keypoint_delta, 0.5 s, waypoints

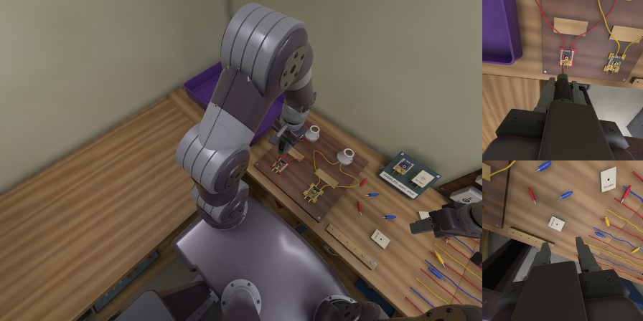R 517 577 94, 1 100 0, 99 -1 -17, 52. L 146 584 378, -1 100 0, 64 0 -77, 31. Base. Camera 749, 0 88 48, 100 0 0

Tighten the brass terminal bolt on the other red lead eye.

R500500500 L501500498509499551497500450 B500500500
